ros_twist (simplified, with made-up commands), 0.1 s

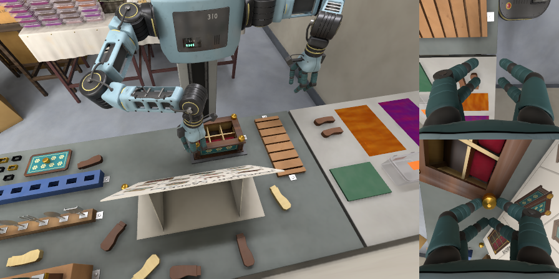R 452 -106 95, 2 -10 -100, 92 39 -2, 20, tips 18 -17 130, 19 18 131, -19 6 127, -19 -8 128. L 310 341 180, 1 0 -100, -100 4 -1, 32, tips 19 24 131, 19 -25 132, -19 -23 131, -19 24 131. Base. Camera 840 -119 691, -56 11 -82, 20 98 -1

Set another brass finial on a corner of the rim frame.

right_twist: {linear: {x: -0.035, y: 0.005, z: -0.005}, angular: {x: -0.01, y: -0.02, z: -2.04}}
right_gripper: {position: 0.005}
right_thumb: {thumb_x: 0.000, thumb_y: 0.000, thumb_z: 0.000}
right_index: {index_x: 0.000, index_y: 0.000, index_z: 0.000}
right_middle: {middle_x: 0.000, middle_y: 0.000, middle_z: 0.000}
right_ring: {ring_x: 0.000, ring_y: 0.000, ring_z: 0.000}
left_twist: {linear: {x: 0.000, y: 0.000, z: 0.000}, angular: {x: 0.00, y: 0.00, z: 0.00}}
left_gripper: {position: 0.033}
left_thumb: {thumb_x: 0.000, thumb_y: 0.000, thumb_z: 0.000}
left_index: {index_x: 0.000, index_y: 0.000, index_z: 0.000}
left_middle: {middle_x: 0.000, middle_y: 0.000, middle_z: 0.000}
left_ring: {ring_x: 0.000, ring_y: 0.000, ring_z: 0.000}
cmd_vel: {linear: {x: 0.000, y: 0.000}, angular: {z: 0.00}}
